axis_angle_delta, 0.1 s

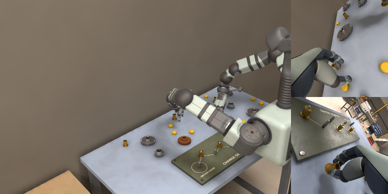R 475 -119 68, 0 0 -100, -37 93 0, 13, tips 13 25 104, 20 51 105, 5 51 105, -8 34 50. L 608 63 70, -2 -1 -100, -58 81 0, 35, tips 12 -16 105, 20 -63 106, 5 -63 105, -8 -34 55. Base. Camera -586 1197 1209, 68 -52 -52, -63 -77 -6

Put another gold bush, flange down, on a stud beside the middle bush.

right position: -4.3 3.1 0.9; rotation: 0.24 0.16 -0.96 2.1; gripper: 0.0; thumb: 0.0 1.2 -0.3; index: -0.1 -0.6 -0.2; middle: 0.0 -0.5 -0.2; ring: 0.0 0.0 -0.2
left position: 4.5 -1.9 -0.3; rotation: 0.07 -0.08 0.99 5.2; thumb: 0.0 0.0 0.0; index: 0.0 0.1 -0.1; middle: 0.0 0.0 0.0; ring: 0.0 0.0 0.0
base: 0.0 0.0 0.0
